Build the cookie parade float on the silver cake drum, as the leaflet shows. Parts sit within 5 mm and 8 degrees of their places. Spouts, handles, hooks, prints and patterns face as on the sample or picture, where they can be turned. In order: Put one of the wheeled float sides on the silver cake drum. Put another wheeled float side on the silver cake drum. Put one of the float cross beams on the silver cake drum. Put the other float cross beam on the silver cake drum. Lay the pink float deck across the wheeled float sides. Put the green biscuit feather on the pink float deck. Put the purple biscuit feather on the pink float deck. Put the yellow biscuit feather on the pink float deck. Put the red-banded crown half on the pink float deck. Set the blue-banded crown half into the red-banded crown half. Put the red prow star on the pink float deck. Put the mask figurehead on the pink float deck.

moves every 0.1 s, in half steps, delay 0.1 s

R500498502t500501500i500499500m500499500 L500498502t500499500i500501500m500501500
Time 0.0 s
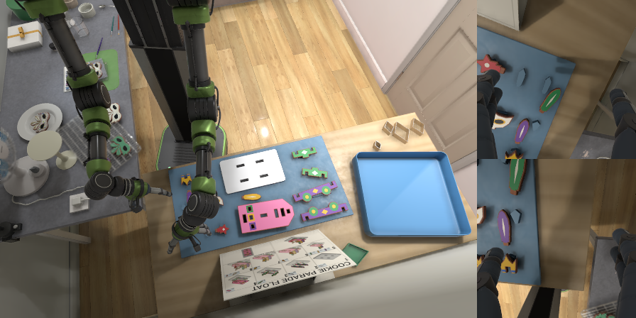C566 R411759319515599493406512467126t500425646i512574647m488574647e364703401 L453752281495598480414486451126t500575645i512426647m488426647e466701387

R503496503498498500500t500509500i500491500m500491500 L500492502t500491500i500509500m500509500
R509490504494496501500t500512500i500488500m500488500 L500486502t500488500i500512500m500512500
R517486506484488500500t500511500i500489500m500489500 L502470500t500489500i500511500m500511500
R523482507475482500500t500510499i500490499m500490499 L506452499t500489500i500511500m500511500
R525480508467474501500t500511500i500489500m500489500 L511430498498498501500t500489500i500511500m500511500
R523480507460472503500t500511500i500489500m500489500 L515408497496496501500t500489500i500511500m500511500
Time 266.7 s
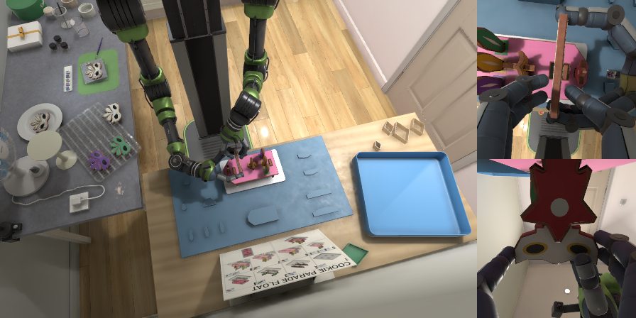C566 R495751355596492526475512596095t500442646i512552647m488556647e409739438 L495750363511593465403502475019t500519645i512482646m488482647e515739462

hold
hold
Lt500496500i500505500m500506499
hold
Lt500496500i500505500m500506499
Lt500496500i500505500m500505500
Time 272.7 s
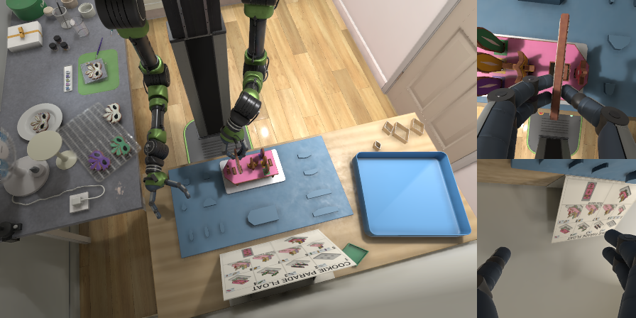C566 R431755311556516419582506558113t500434645i512564646m488564647e407739451 L495750363511593465403502475006t500512645i512489647m488489646e515739462

R415500433522550503500
R415500433524548503500 L501500502
R417500434524546501500 L505510503
R417498434527544500500 L509522504500498498500
R420500436523540499500 L511538505499498496500
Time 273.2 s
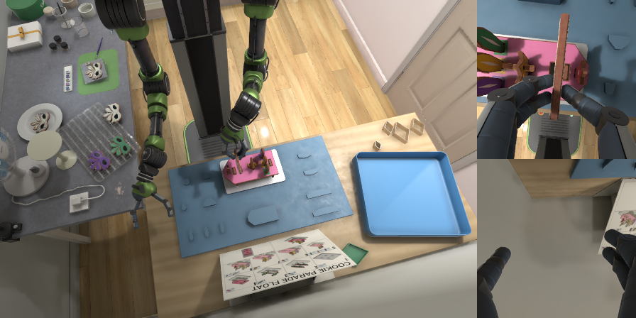C566 R414755297528530409596501530113t500434645i512564646m488564647e408739438 L495750363511593465403502475006t500512645i512489647m488489646e515739463

R427498442518534500500 L511548505499498494500
R441500454514524501500 L509544506
R456498467508516500500 L505532503
R473498482 L503518503
L501508502
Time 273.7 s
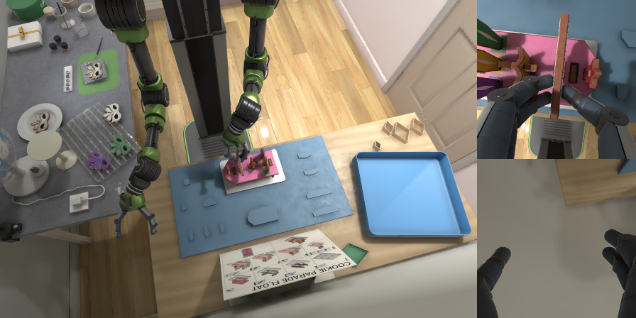C566 R401756287511540409599499511113t500434645i512564646m488564647e409738426 L497758363514593465404505474006t500512645i512489647m488489646e515739467

hold
hold
hold
L500502502
L500506502
L499512504
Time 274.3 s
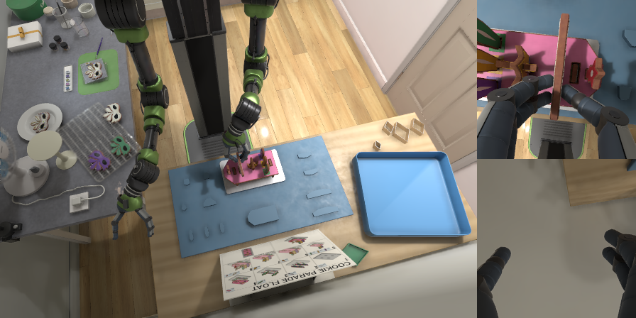C566 R400756287510540409599498510113t500434645i512564646m488564647e409738425 L497759363514592465404505474006t500512645i512489647m488489646e515739467

L499516504
L499514504
L500510502
L500506502
hold
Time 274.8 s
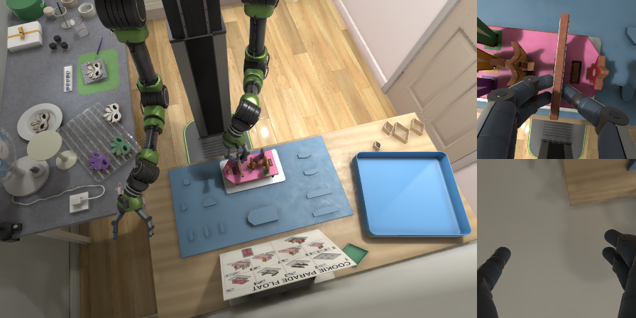C566 R400756287510540409599498510113t500434645i512564646m488564647e409738425 L497762363514592465404505474006t500512645i512489647m488489646e515739468

hold
hold
hold
L501500502
L501502502
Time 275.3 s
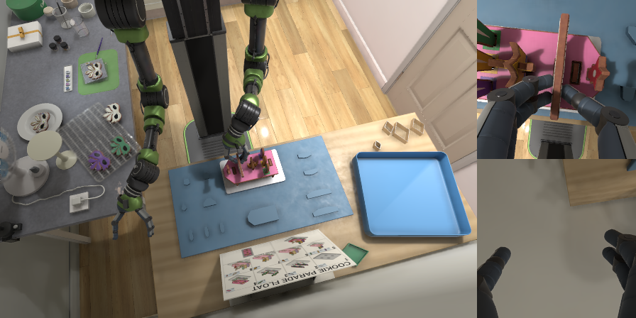C566 R400756287510540409599498510113t500434645i512564646m488564647e409738425 L497762363514592465404505474006t500512645i512489647m488489646e515739468

L501504502
L500508502
hold
L500506502
hold
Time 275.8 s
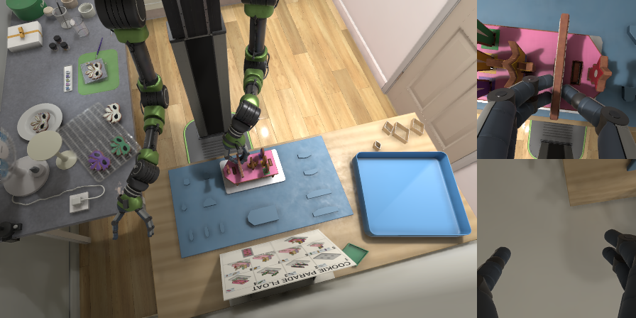C566 R400756287510540409599498510113t500434645i512564646m488564647e409738425 L497763363514592465404505474006t500512645i512489647m488489646e515739469

hold
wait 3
L501502502
hold
hold
Lt500497499i500504499m500503500
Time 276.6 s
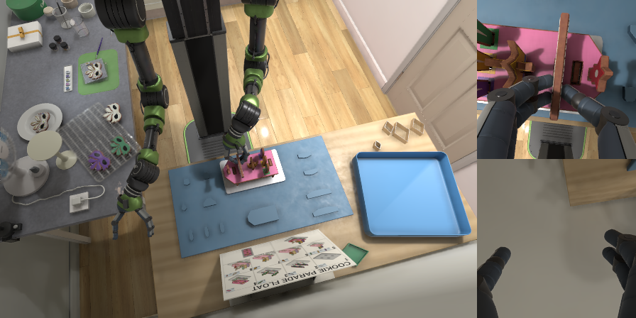C566 R400756287510540409599498510113t500434645i512564646m488564647e409738425 L497764363514592465404505474006t500512645i512489647m488489647e515739469

L501500502t500499500i500501500m500501500
L501498502t500501500i500499500m500499500
L499496504t500502500i500498500m500498500
L499494504t500503500i500496500m500496500
L499490506t500504500i500495500m500495500
L498474510t500512500i500487500m500488500
L496452516498500500500m500489500
L498420516498504501500
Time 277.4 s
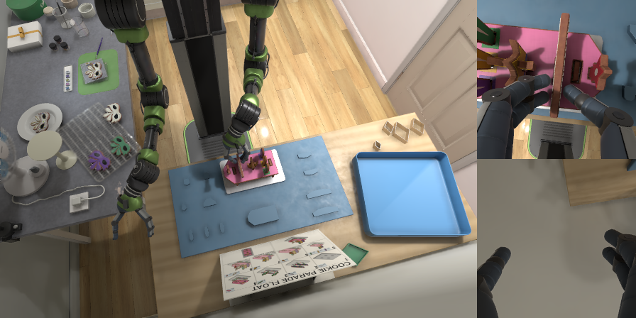C566 R400756286510540409599498510113t500434645i512564646m488564647e409738425 L497762364514592465404505474024t500521645i512480647m488480647e515739469

L503392515497508503500m500496500
L511374505494512507500
L517370496494512507500t500501500
L519392490497510505500
L516420491
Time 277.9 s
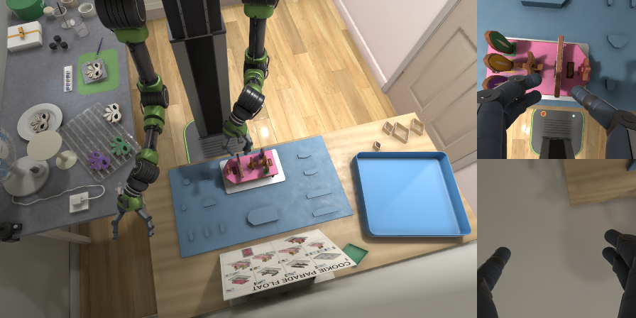C566 R400756287510540409599498510113t500434645i512564646m488564647e409738425 L498741365509592461402501479035t500527645i512474647m488474647e515739459

L512452494500504502500
hold
hold
hold
L500498502
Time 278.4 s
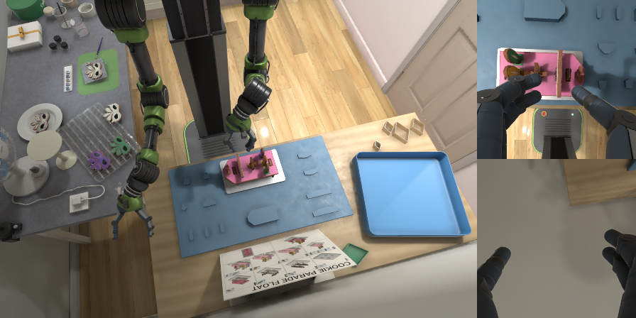C566 R400756287510540409599498510113t500434645i512564646m488564647e409738425 L499733364507592461402500481036t500527645i512474647m488474647e515738454

hold
hold
hold
hold
hold
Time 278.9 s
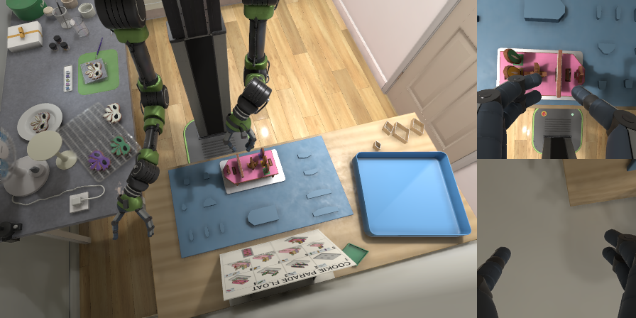C566 R400756286510540409599498510113t500434645i512564646m488564647e409738425 L499733364507592461402500481036t500527645i512474647m488474647e515738454

hold
hold
hold
hold
hold
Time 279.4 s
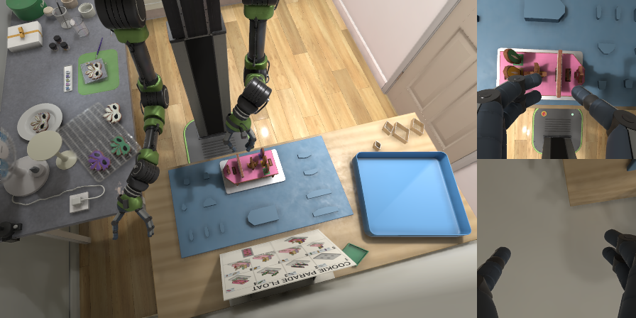C566 R400756287510540409599498510113t500434645i512564646m488564647e409738425 L499733364507592461402500481036t500527645i512474647m488474647e515738454

done
